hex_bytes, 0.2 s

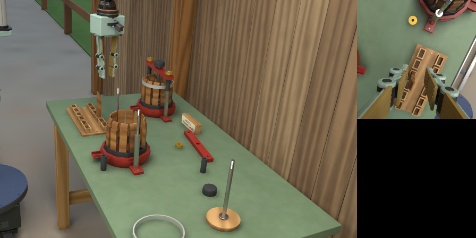R -255 563 1709, 1 100 -2, -75 0 -66, 34. Base. Camera 832, 4 40 91, 100 -9 0

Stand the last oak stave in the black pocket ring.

5D97D492B80C809A11CE8800800800
